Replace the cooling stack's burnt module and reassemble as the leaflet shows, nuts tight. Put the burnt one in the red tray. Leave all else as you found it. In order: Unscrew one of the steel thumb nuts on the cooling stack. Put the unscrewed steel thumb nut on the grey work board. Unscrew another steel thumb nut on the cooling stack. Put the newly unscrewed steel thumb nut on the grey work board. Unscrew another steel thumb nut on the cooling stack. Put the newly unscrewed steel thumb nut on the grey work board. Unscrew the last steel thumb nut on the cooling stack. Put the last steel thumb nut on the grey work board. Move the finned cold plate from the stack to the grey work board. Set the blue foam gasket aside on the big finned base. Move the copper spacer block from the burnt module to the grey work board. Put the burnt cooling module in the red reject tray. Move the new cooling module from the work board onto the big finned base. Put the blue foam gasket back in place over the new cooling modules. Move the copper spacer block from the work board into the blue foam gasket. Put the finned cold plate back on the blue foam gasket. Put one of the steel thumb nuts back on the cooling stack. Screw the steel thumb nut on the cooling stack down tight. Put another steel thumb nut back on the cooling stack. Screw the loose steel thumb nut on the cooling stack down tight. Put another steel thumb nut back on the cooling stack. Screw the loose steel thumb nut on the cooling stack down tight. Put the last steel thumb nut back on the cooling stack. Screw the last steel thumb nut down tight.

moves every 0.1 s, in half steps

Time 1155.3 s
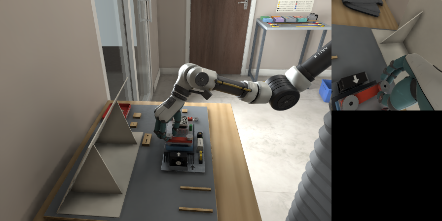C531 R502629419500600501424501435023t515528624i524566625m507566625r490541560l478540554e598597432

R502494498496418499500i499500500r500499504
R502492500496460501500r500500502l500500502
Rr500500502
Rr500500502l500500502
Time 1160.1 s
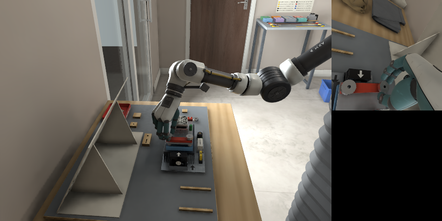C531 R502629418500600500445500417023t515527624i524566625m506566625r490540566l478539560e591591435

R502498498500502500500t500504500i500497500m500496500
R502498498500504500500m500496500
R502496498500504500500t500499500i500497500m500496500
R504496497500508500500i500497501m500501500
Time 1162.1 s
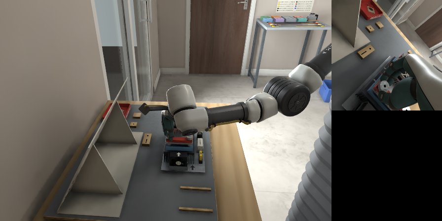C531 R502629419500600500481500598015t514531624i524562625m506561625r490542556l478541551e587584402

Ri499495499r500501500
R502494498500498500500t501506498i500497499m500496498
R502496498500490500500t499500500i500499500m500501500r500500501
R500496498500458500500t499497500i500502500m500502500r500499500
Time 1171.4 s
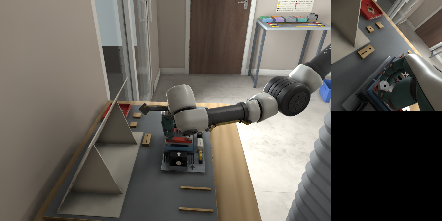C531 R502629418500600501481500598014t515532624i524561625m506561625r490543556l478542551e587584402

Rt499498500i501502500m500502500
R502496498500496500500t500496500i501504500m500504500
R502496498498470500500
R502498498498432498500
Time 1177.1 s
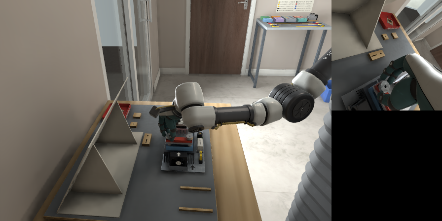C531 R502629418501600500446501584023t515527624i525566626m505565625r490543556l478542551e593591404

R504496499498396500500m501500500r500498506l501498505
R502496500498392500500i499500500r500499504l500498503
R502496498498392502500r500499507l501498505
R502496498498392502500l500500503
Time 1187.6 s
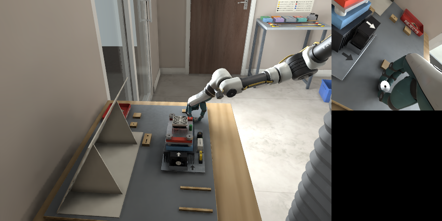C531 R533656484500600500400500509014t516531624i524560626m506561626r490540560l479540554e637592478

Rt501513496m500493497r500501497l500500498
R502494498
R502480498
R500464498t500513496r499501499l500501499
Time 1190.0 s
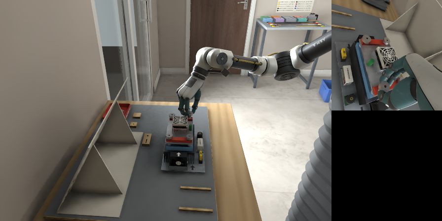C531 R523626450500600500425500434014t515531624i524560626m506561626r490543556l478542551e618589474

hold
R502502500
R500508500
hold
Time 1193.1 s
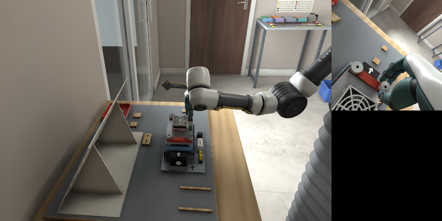C531 R523629451500600500502500600015t514530624i524560625m506561625r490543556l478542551e601599424

hold
R502496498t502509498i499496499m500496499
R502498498t500501500i500499500m500499500
R502498498500498500500t500498500i500502500m500502500
R502498498500490500500t500496500i500504500m500504500
R502500498500456500500
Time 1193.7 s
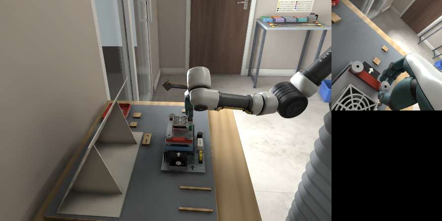C531 R523629451500600501500499600019t514528624i524562626m506563626r490543556l478542551e601600424

R502500500500418500500t500498500
R506496501500398500500t500501500
R506494501500392500500i500502500m500501500r500499502l500499502
R504496499500394500500r500499504l500499503
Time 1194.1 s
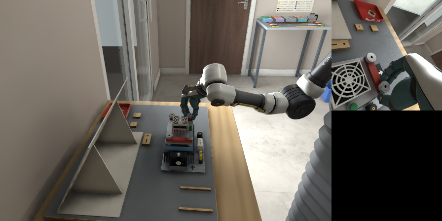C531 R523629451501600500438500579023t514527624i524564626m506565626r490543556l478542551e615606433

R500496498500394500500t501500500r500497505l501498506
R500496498498392500500r500499506l500499503
R502496498498392500500r500500504
R502496498498394500500r500501503l500500502
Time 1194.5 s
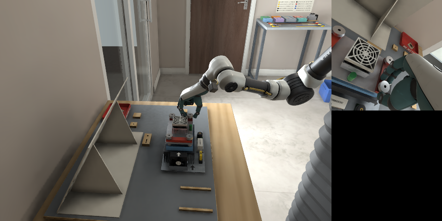C531 R523629451501600501401501514024t515527624i524566626m506566626r490541563l478540556e623603455

R502496498498394500500r500500502
R502496498498396500500m500500499
R502496498498402500500r500499501l500500502
R500494498496434501500r500499501
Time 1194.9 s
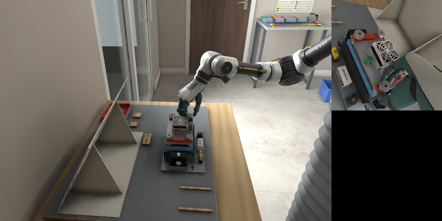C531 R523629451500600502413501451024t515527624i524566626m506566625r490541565l478540558e620592471

R500494498
Rr500500501l501499501
hold
R502496500500500500500t500503500i500495499m500497500
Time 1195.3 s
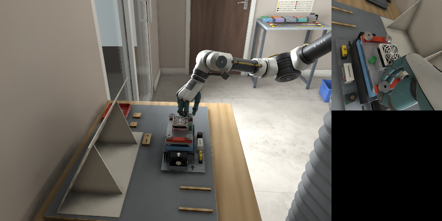C531 R523629450500600500425500434024t515527624i524566626m506566625r490540566l479539559e619591473

Rt500504500i500494499m500496500
R500498500500502500500t500504500m500496500
R500498498500506500500t500499500i500501500m500496500
R502498498500508500500t500504499i499498500m500499500r500500499
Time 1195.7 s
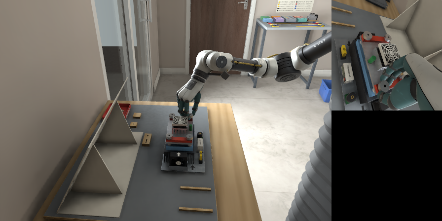C531 R523629451500600500424500435018t515529624i524562625m506562625r490540566l479539560e619591473

R502496498500534500500t501510498i499496499m500498499r500500497l500500498
R502498498500568500500t501511497l501500497
R502498498500592500500t501507498r500500497
R501496496500602500500t502508498i499496499m500498499r500500497l501501497
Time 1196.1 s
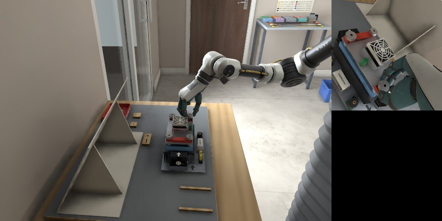C531 R523629451500600500404500472016t514531624i524562625m506561625r490540563l479539557e624596468

R499496496502606500500t502509497i499495498m500497498r500500497
R499496496502606500500t503511497i499494498m500496498r500500497l500500498
R499496496502606500500t503512497i499493498r500500497l500500498
R500496498502608500500i499494498l500500498
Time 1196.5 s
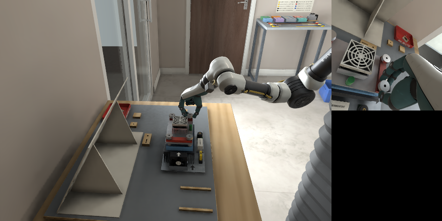C531 R523629451500600499407501537015t514531624i524562625m506561624r490540560l479540555e621606446

R500496498502606500500t503513496i499493498m500496498r500501497l500501498
R499496496502608500500m500496499l500501498
R497496496502606500500
R498496498502606500500
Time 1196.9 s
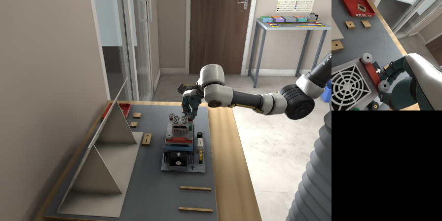C531 R523629451500600499458501591015t514531624i524561625m506561624r490541557l479541552e609604428

R500494498502580500500t505513496r499501499l500501499
R500494498502538500500
hold
Rr500502500
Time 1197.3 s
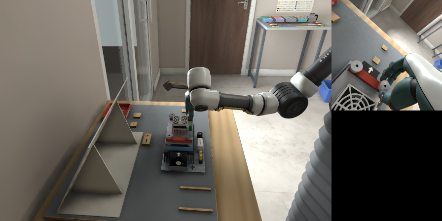C531 R523629451500600500502500600015t514531624i524561625m506561625r490541556l478542551e601600424

Rt505513497r500501500
Rt502506499i499497499m500498499
R498496498500498500500t499500500i500501500m500501500r500499500
R498496498500470500500t500498500i500502500m500503500
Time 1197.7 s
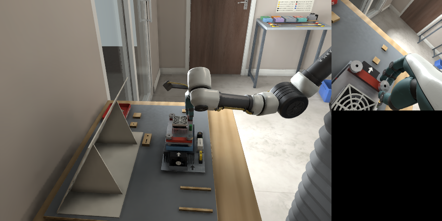C531 R523629451500600500502500600016t513530624i524562625m506561625r490542556l478542551e601600424

R500496498500430498500t500498500i500502500
R502496500500402500500
R504496499500394500500
R504496499500394500500
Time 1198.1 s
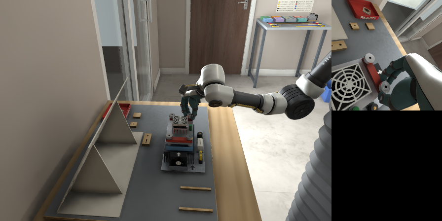C531 R523629451501600500444500583021t514528624i524564625m506564625r490542556l478542551e613606432

R502496500500394500500t500500499
R502496500498394502500
R502496498498394500500
R502496498498392500500
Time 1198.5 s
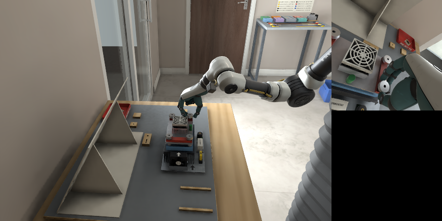C531 R523629451500600501402500521021t514528623i524564625m506564625r490542556l478542551e623604453

R502496498498394500500
R502498498498398500500t500501500i500501500m500501500r500500501l500500501
R500496498498400498500t500501501i500502500r500499504l500499503
R500494498498420498500r500499502
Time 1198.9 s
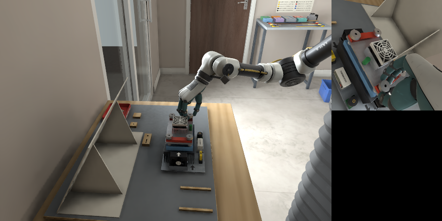C531 R523629451500600502414501449021t514528623i524565625m506565625r490541557l478542552e621593471

R500494498496456501500r500498503l501498503
Rt501500500r500500502l501499502
Rr500500502
hold
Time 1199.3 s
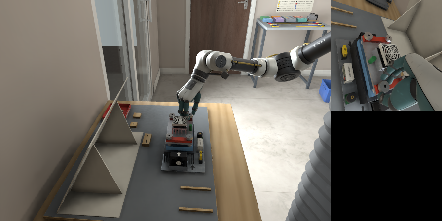C531 R523629451500600500425500433023t514528624i524566625m506565625r490540561l479540555e619590473

R502496500500502500500t501500500i500495500m500496501r500500505l500499505
R502498500500504500500r500500505
R502498498500504500500m500496500
R502498498500504500500t501503499i499500499m500500499l500500501
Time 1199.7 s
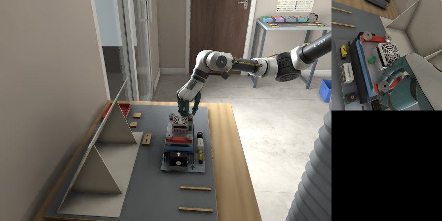C531 R523629451500600500424500435019t515528624i524562625m507562626r490540566l478539560e619590473

R502498498502522498500t501508498i499498499m500498498r500500499l501500498
R502498498502556498500t501513497i499496499m499496498r500500497
R502496498500584500500t501513497i499494499m499494498l501501497
R502496498500600502500i499494498r500500497l501500497
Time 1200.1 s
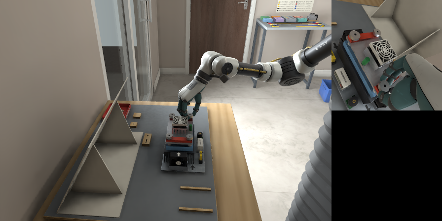C531 R523629451501600500407501465016t514531624i524562625m506562625r490540564l479539558e623595469

R502496498502606502500t502512497i499493498m500493498r500500497
R499496496502606500500r500500497l500500498
R499496496502606500500r500500497l500500498
R500496498502606500500t503512497r500500497l500500498
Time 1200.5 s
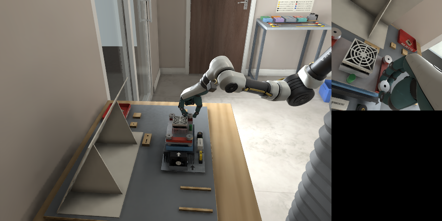C531 R523629451500600499408501538015t513531624i524561625m506560625r490540560l479539555e622606448

R500496498502608500500
R500496498502606500500r500501498l500501498
R500496498502606498500
R500496498502606498500
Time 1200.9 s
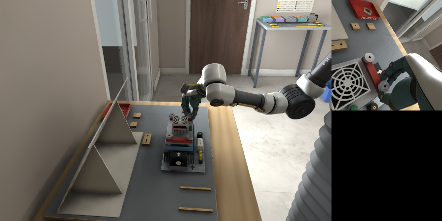C531 R523629451500600499460501592015t514530624i524560625m506560625r490541558l479540552e610605429

R499496496502594500500t503513496m500495498r499501499l500501499
R499496496502558500500
hold
Rt505513496r500501499l500501499
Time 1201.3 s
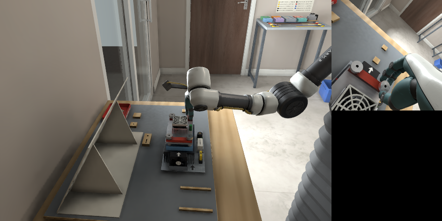C531 R523629451500600500503500600015t513531624i524560625m506561625r490541557l478541552e601600424

hold
Rt503508498i499496499m500496498
R500496498500498500500t500502500i500499500m500499500l500499500
R500496498500484500500t499498500i500501500m500502500r500499501l500499501
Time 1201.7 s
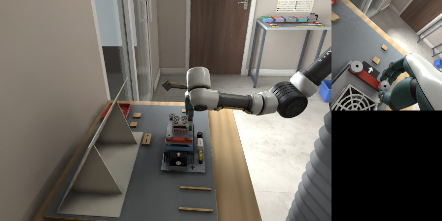C531 R523629451500600500503500600016t513530624i524561625m506561625r490542556l478542551e601599424

R502496500500446500500t499497500i500503500m500503500
R502496500500410500500
R504498499500396500500t500499500
R504496499500392500500
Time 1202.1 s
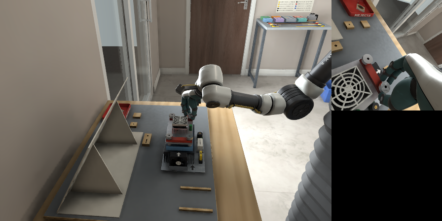C531 R523629451501600500451500587021t512527624i524564625m506564625r490541557l478541552e612605430

R502496500500394500500t501501500i500501500m500501500r500500502l501500502
R502496498498394500500t502500500i500502500l501499504
R502496498498392500500m500501500
R502496498498392502500t501501500r500500502l501499502
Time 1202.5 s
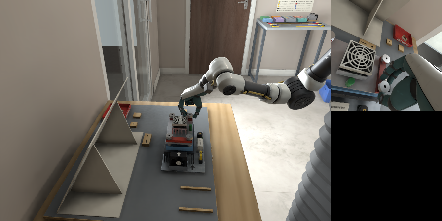C531 R523629451501600501404501529023t514527624i524565625m506565625r490541559l478540555e622605450

R502496498498392500500l500500502
R502496498498394500500r500500502
R502496498498398500500r500500502l500500502
R502496498498408500500r500500502
